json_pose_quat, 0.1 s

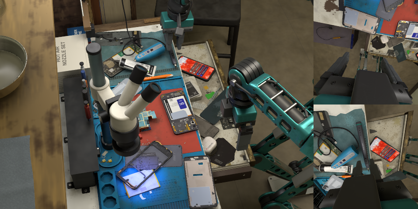R 516 -292 56, 10 0 -99, -99 -3 -10, 24. L 441 151 159, 0 0 -100, 0 -100 0, 94. Camera 752 868 1192, -9 -63 -77, -98 18 -2
{"right": {"position": [0.516, -0.292, 0.056], "rotation": [0.037, -0.715, 0.697, -0.035], "gripper": 0.024}, "left": {"position": [0.441, 0.151, 0.159], "rotation": [0.000, 1.000, 0.000, 0.000], "gripper": 0.094}}

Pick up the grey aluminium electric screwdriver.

{"right": {"position": [0.517, -0.293, 0.043], "rotation": [0.038, -0.716, 0.696, -0.035], "gripper": 0.022}}
